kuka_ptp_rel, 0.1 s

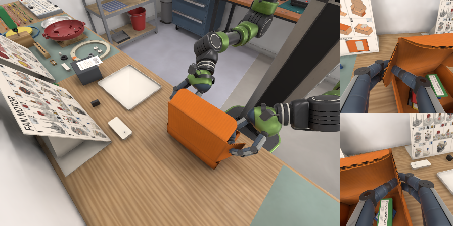R joints -6 1 99 49 -52 58, 655 -104 965, 85 3 -53, 3 -100 0, 0, tips 0 -4 144, 12 9 146, -12 13 145. L joints -4 -3 104 52 -58 53, 621 109 965, 85 -9 -53, -11 -99 -1, 0, tips 0 -3 141, 12 -15 146, -12 -19 145. Torso joints 692. Base. Camera 882 162 1391, -35 -48 -80, -81 59 1

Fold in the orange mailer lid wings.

L: PTP_REL {A1 -0.12, A2 0.09, A3 -0.09, A4 -0.11, A5 0.07, A6 0.13}
